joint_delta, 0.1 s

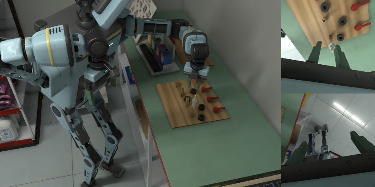R joints 1 137 46 113 -42 88 -131, 357 -244 429, 0 0 -100, 0 -100 0, 110. L joints 100 41 -74 94 84 -102 153, 518 234 198, -1 1 -100, 98 21 -1, 34. Torso joints 467. Base. Camera 888 -787 1091, -42 62 -67, 83 56 0

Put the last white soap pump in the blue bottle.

R500500500500501500501500 L501450494437480511479500
